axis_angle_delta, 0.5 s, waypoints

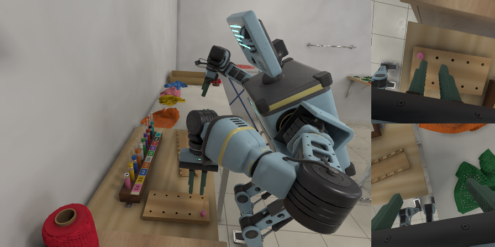R 396 -250 227, 26 0 -97, 0 -100 0, 110. L 412 388 118, 1 26 -96, 100 -4 0, 21. Base. Camera 429 841 567, 5 -89 -45, -100 -8 4

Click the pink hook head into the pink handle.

right position: 0.0 0.0 0.0; rotation: 0.51 0.81 -0.28 0.4
left position: -2.6 1.3 -0.4; rotation: 0.02 0.17 0.98 4.1
base: 0.0 0.0 0.0
